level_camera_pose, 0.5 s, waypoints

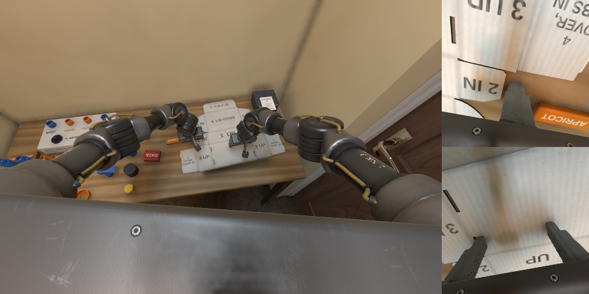R 96 817 457, -6 97 25, -97 0 -23, 88. L -141 820 467, -4 99 17, -97 0 -24, 0. Base. Head 4 62. Camera 834, 0 88 47, 100 0 0
R524704364494597525403500477088 L465705367496599517403500476000 B500500500 E500500

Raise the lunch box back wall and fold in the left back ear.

R523708365494597523403500476088 L468705369503598518403507478000
